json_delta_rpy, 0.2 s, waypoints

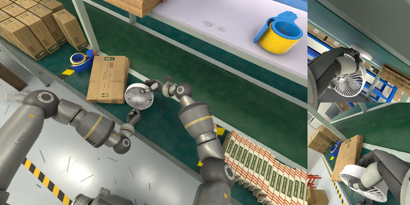R 749 45 146, -43 85 -30, 86 29 -41, 35, tips 14 13 104, 18 60 105, 3 60 105, -10 60 102, -23 58 92. L 672 90 54, 76 65 -1, -59 70 40, 0, tips 28 -65 79, 25 -91 102, 4 -34 54, -8 -32 50, -19 -31 46. Camera 396 -92 710, 46 10 -88, 30 -95 5

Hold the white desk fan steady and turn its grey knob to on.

{"right": {"position": {"x": -1.0, "y": -0.6, "z": -5.0}, "rotation": {"roll": -0.4, "pitch": 0.6, "yaw": 0.4}, "grip": 0.25, "thumb": {"thumb_x": -3.0, "thumb_y": 35.0, "thumb_z": -12.0}, "index": {"index_x": -1.7, "index_y": -17.6, "index_z": -5.0}, "middle": {"middle_x": 0.1, "middle_y": -8.1, "middle_z": -2.6}, "ring": {"ring_x": -0.5, "ring_y": -4.5, "ring_z": -0.8}, "little": {"little_x": 1.0, "little_y": -2.0, "little_z": 0.0}}, "left": {"position": {"x": -0.9, "y": -0.4, "z": 1.1}, "rotation": {"roll": 0.6, "pitch": 0.1, "yaw": 0.6}, "thumb": {"thumb_x": -0.1, "thumb_y": -0.5, "thumb_z": 0.1}, "index": {"index_x": 2.0, "index_y": 3.6, "index_z": 1.0}, "middle": {"middle_x": 0.0, "middle_y": 0.0, "middle_z": -0.1}, "ring": {"ring_x": -0.4, "ring_y": 0.4, "ring_z": 0.3}, "little": {"little_x": 0.1, "little_y": 0.0, "little_z": -0.1}}}
